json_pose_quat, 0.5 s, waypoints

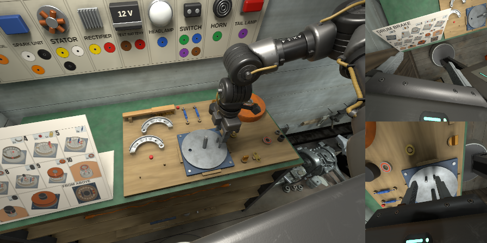R 442 -278 98, 1 1 -100, -100 9 -1, 45. L 373 342 497, 16 -15 -97, -55 -84 4, 110. Base. Head -18 50. Camera 123 -24 629, 61 -20 -77, -31 -95 0
{"right": {"position": [0.442, -0.278, 0.098], "rotation": [0.004, -0.674, 0.739, 0.000], "gripper": 0.045}, "left": {"position": [0.373, 0.342, 0.497], "rotation": [0.051, 0.953, -0.283, 0.100], "gripper": 0.110}, "base": [0.000, 0.000, 0.000], "head": [-0.317, 0.879]}

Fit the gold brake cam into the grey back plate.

{"right": {"position": [0.349, -0.342, 0.085], "rotation": [0.000, -0.671, 0.742, 0.001], "gripper": 0.024}, "left": {"position": [0.372, 0.342, 0.496]}}
